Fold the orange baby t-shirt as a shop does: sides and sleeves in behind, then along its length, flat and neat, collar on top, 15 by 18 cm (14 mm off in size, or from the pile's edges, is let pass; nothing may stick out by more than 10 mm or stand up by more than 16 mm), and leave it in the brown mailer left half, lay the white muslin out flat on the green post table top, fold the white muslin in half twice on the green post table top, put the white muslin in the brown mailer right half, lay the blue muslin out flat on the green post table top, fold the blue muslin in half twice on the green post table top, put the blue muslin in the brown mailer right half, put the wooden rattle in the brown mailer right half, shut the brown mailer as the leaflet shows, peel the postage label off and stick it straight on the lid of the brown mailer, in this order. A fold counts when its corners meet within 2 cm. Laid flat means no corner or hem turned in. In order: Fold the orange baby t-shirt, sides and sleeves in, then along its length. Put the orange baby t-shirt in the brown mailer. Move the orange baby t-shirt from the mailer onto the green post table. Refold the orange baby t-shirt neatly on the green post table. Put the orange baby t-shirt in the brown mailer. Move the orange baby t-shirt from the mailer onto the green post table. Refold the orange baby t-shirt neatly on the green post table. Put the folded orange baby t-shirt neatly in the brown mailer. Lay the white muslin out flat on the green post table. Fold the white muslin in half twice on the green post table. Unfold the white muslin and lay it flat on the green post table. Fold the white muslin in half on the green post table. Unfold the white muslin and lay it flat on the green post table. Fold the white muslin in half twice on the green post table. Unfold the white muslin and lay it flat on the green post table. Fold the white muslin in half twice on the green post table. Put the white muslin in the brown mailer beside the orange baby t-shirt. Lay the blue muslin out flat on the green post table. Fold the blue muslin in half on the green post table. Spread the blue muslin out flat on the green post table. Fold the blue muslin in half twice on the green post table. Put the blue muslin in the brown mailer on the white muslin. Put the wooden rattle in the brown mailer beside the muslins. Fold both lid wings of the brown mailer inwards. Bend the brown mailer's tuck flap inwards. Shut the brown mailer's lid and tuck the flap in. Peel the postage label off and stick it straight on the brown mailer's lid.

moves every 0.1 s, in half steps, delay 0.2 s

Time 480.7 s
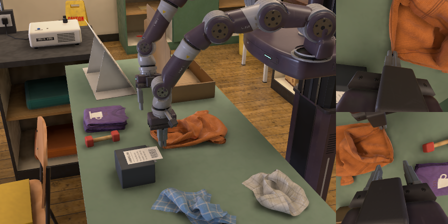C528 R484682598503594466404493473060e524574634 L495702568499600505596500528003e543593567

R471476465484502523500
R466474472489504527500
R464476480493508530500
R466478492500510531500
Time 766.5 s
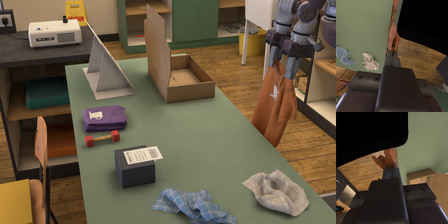C528 R602649616487599497404487474006e637532638 L609648585488599496595513527003e650532584

R504502501500500500500
hold
hold
L500498500
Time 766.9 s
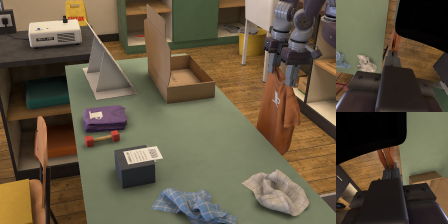C528 R602652616490599498404490473006e635534637 L610651585491600497596510527003e648533584

R500500500 L500500500
R502508500e498510500 L502508500e498510500
R502522502e498524500 L502520500e496524501
R502534502e496534499 L502534502e494534501
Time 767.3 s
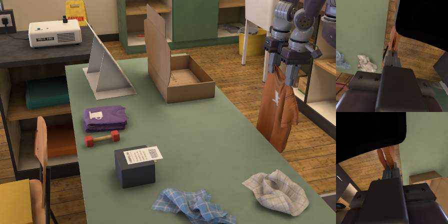C528 R602652616490599498404490473006e635535637 L610652585490600497596510527003e648534584

R502536502e495536497 L502538502e492538501
R502532500e498532498 L502532500e496534501
R502528500e498530500 L502528500e500530500
R502528500e500530500 L504528501e500530500
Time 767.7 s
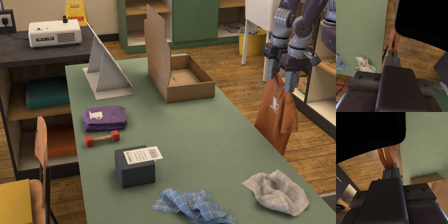C528 R602660616490599498404490473006e634542637 L610659585491600497596510527003e647542584

R504528501e498532500 L502528502e498532500
R502526502e500530502 L502526500e498530500
R502526500e500528500 L502526500e500528500
R502528500e498528500 L502528500e498532500
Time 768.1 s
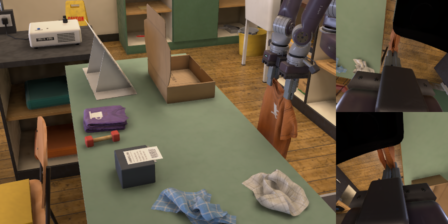C528 R602667616490599498404490473006e634549637 L610666585491600497596510527003e647548584

R502526502e498528500 L502526500e500530500
R502526502e498528500 L502526502e500530500
R502524500e500528502 L502524502e500528500
R502526500e500528502 L502526502e500528500
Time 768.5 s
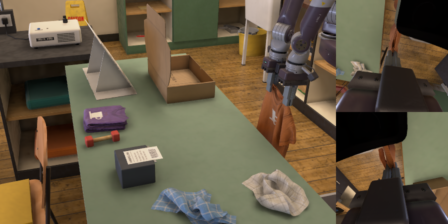C528 R602673616490599497404490473006e634555637 L610672585491600497596510527003e647555584

R502528502e498530500 L502528500e498532500
R502528502e500530502 L502528500e498530500
R502526500e500530502 L502528500e498530500
R500524500e498528500 L502526502e500530500
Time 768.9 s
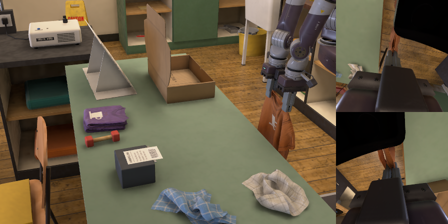C528 R602680616490599498404490473006e634562637 L610679585491600497596510527003e647561584

R502518502e503524504 L500518502e504524499
Re505514505 L502506500e506514499
hold
hold
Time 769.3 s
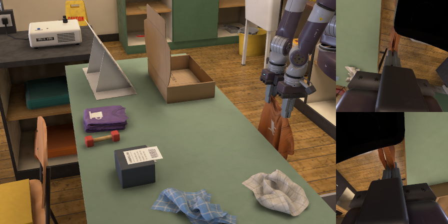C528 R602684616490599498404490473006e635566638 L610684585491600497596510527003e648566584

hold
hold
hold
hold
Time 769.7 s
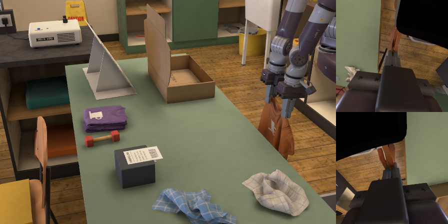C528 R602684616490599498404490473006e635566637 L610684585491600497596510527003e648566584

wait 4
B501500500
B507500500
B517500500
B527500500
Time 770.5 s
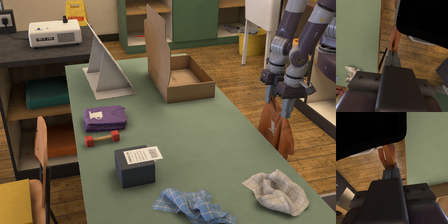C528 R602684616490599498404490473006e634566637 L610684585490599497596510527003e647566583

L494502499 B537500500
B545500500
B551500501
B556500501
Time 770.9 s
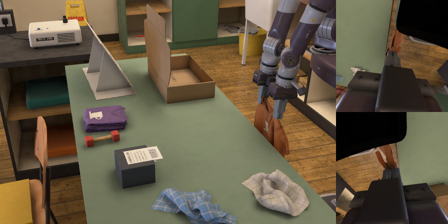C528 R589684613490599497404489473006e619566633 L597683582490599497596510527003e632566579

B560500500
R500500500 B561500500
B561501501
B559501501
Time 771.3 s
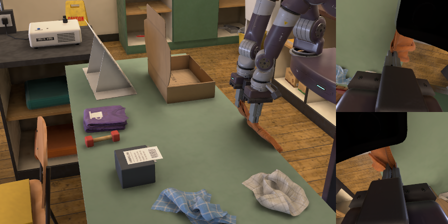C528 R564684606490599498404490473006e594566626 L572684575490599497596510528003e607566573

B555500500
B549500500
L504498501500500500500 B541500500
B532500500
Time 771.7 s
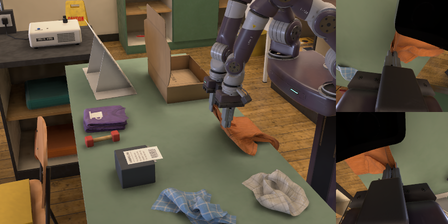C528 R539685599490599498404490473006e570566620 L547684568491600497596510528003e583565566

L504496501 B523500500
B513500500
hold
hold
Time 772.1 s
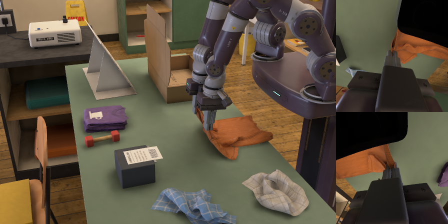C528 R527685595490599498404490473006e560566617 L535684564491600497596509528003e573565563

hold
hold
hold
hold
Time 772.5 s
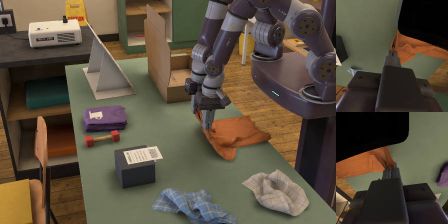C528 R527684595490599497404490473006e560566617 L535683564491600497596510528003e573566563

hold
hold
R496502499 L496502499
R487508496500500498500 L487508496500500498500
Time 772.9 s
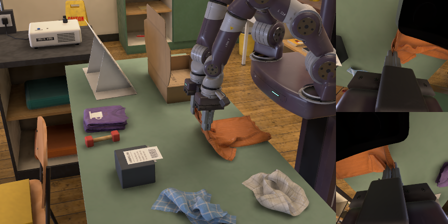C528 R527684595490599498404490473006e560566617 L535684564491600497596510528003e573566563

R478514494 L478514494501500496500
R472516493502500498500 L472518493
R468518492501500496500 L468520490502500498500
R468520490501500496500 L466520490501500496500
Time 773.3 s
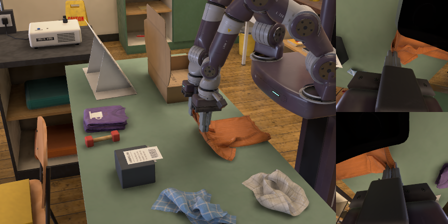C528 R523687594491600498404491473006e556570615 L531686563493600498596508528003e569570562

R466522490501500496500 L466522490
R464522491 L465522488502500498500
R464522491502502498500 L465522488502500498500
R466522490502502498500 L466524490502502498500
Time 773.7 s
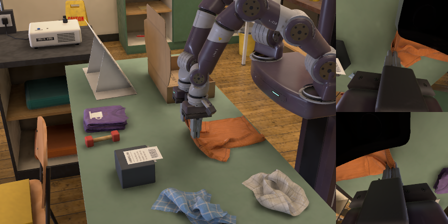C528 R515692592496600499404496473006e549578614 L523691561496600498596504528003e562577560

R466522490500500498500 L466524490500500498500
R464522491500500498500 L464522491500500498500
R464522491 L466524490
R466522490500500500500 L466524490500500500500
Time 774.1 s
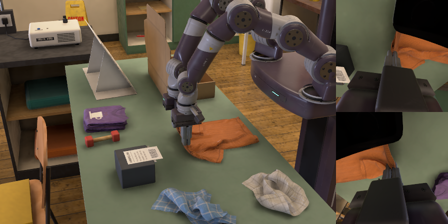C528 R507697590498600500404498473006e543586612 L515697558499600499596501527003e557586558

R468522492 L468520490500500500500
R472518493500500498500 L472518491502500498500
R478514494 L478514494
R483510495 L485510495
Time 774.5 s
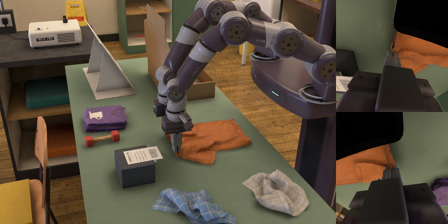C528 R499703588500600500404500473006e539595611 L507702556501600500596500527003e553595557

R491504498 L493506497
hold
hold
hold
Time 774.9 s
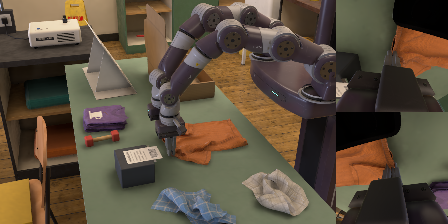C528 R495705587500600500404500473006e538597611 L503704555501600500596499527003e552597556

R498496500500500500510 L496496501500500500513
R496494499500500500524 L490494502500500500527
R491496498 L488494500
R487496498500500500505 L487494498500500500506
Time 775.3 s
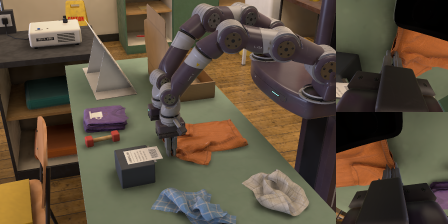C528 R495704587500600500404500473021e538598611 L503704555501600500596499527029e551598556

R485496497 L485496495
R480496494 L480498494
R478496494 L478496494
R476498492 L477498494
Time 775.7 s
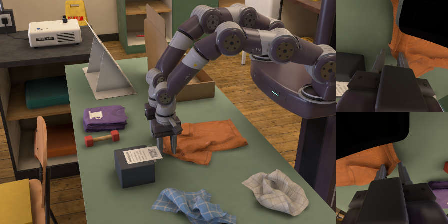C528 R492704586500600500404501473036e536600611 L499703555501600500596499527036e550601556

R476498492 L477498494
R477498494 L477498494
R478494494 L478496494
R483494495 L482494493
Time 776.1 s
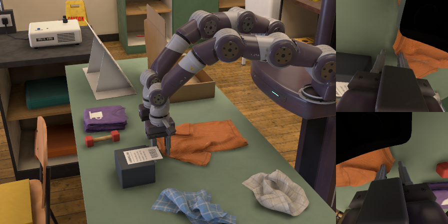C528 R486704584501600500404501473036e534605611 L493703553501600500596499527036e549606555

R489494498 L489494496
hold
L502498502
hold
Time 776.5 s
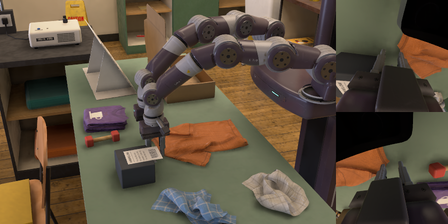C528 R483703583501600500404501473036e534608611 L490702552501600500596499527036e548609554

hold
hold
R505484503499500504500 L508484500499500504497
R509468506499500506495 L512468500497500507494
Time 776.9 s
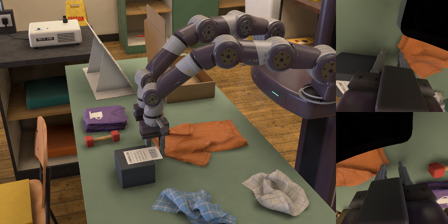C528 R483703583500600500404500473036e534608611 L490702552501600500596499527036e548609555

R516452509500500508500 L518452501498500509500
R518444511498500509495 L525442501498500509495
R527438513 L533436504
R536438518500500502495 L540436507498500502495
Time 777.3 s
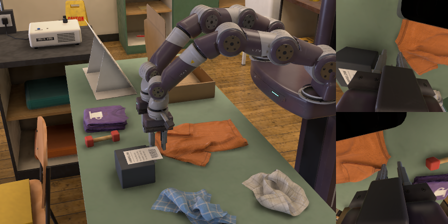C528 R485694585494600499404494474025e537595612 L493693552495600499596506527025e552595555

R543438520 L546438508500500500500
R551438523500500498494 L554438508500500498495
R555440524 L559440509
R558446526502500498495 L561444509500500498495
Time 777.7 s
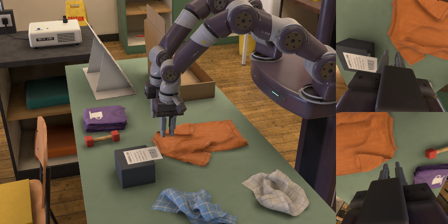C528 R494680589493600498404492474014e545578616 L503680553493600498596507527015e561578556

R560448525 L563448510
R561452523 L563452512501500496500
R566458524501500496500 L566456514503500493500
R566462524502500491497 L568462516502500491496
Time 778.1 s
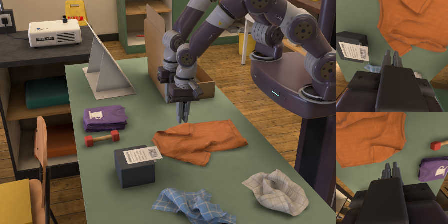C528 R507669595493600498404492474009e556565621 L517668556494600498596507527010e572565557

R563468523502500491500 L566466516502500491500
R559472519502500491495 L560472515500500492495
R548478515503498493500 L549478511501500494500
R535484512503498493500 L536482509501500494500
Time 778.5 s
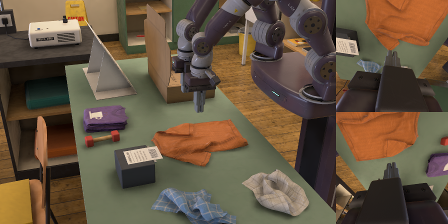C528 R520662599497600499404497474000e565557626 L531661559498600499596502527000e582557558

R520490506 L520490506501500496500
hold
hold
hold
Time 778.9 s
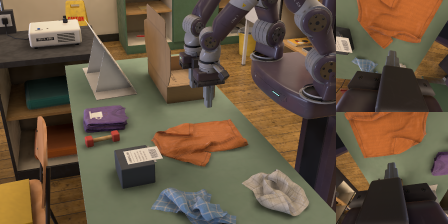C528 R525660601500600500404500473000e568555627 L535659560501600500596500527000e585555559

B499500499
B494505489
R504498501 B485512472
B477518456
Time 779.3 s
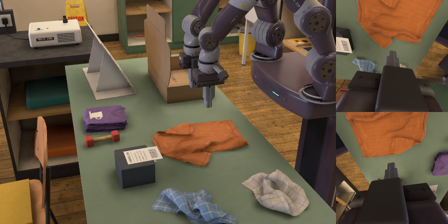C528 R525660602501600500403501474000e570555627 L535659561501600500596499526000e586555559

B474521449
B475520453
B481515465
B491507483
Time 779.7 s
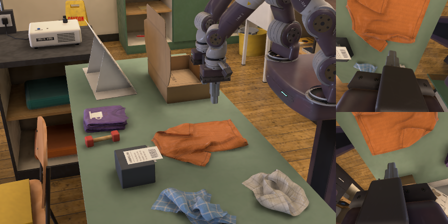C528 R540659611500600500401500488000e586555630 L544659569500600500599500512000e592554560

L492502501
hold
hold
hold
